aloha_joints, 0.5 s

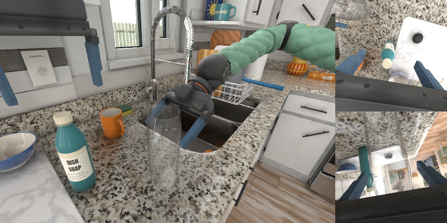R joints 106 46 -106 133 94 -23 1, 560 54 158, 7 83 -56, -100 9 0, 110. L joints 116 52 -94 117 111 -98 65, 646 216 285, 0 0 -100, 0 100 0, 110. Torso joints 629. Camera 361 278 365, 58 -67 -46, -75 -67 2
[2.017, 0.912, -1.634, 2.034, 1.939, -1.706, 1.141, 1.00, 1.859, 0.800, -1.852, 2.329, 1.643, -0.403, 0.021, 1.00, 0.629]

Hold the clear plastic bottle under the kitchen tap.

[2.016, 0.912, -1.634, 2.034, 1.939, -1.706, 1.140, 1.00, 1.857, 0.778, -1.851, 2.321, 1.615, -0.399, 0.056, 0.64, 0.629]
